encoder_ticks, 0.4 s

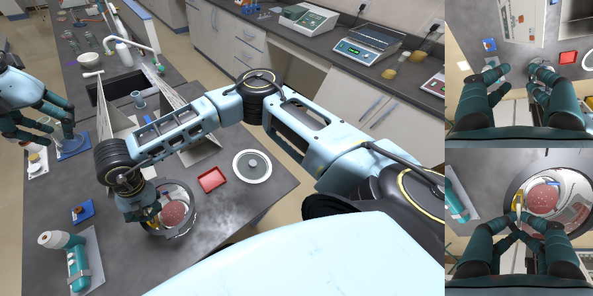R joints 85 5 -97 101 -92 75 8, 326 100 1060, -8 14 -99, -5 -99 -13, 0, tips 19 -8 130, 19 8 130, -19 5 130, -19 -5 130. L joints 115 40 -97 91 -71 99 -43, 490 178 1271, 0 0 -100, -6 -100 0, 26, tips 19 21 131, 19 -21 131, -19 -21 131, -19 21 131. Torso joints 853. Base. Camera 119 -31 1542, 52 -26 -82, -45 -89 0
3019,2109,945,3193,1002,2905,2139,0,19,-8,130,19,8,130,-19,5,130,-19,-5,130,3356,2505,948,3078,1241,3179,1562,26,19,21,131,19,-21,131,-19,-21,131,-19,21,131,853,0,0,2048

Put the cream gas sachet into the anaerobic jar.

3035,2038,922,3156,991,2945,2183,0,19,16,116,19,-31,97,-19,-30,101,-19,30,101,3356,2505,948,3078,1241,3179,1562,25,19,21,131,19,-20,131,-19,-21,131,-19,20,131,853,0,0,2048
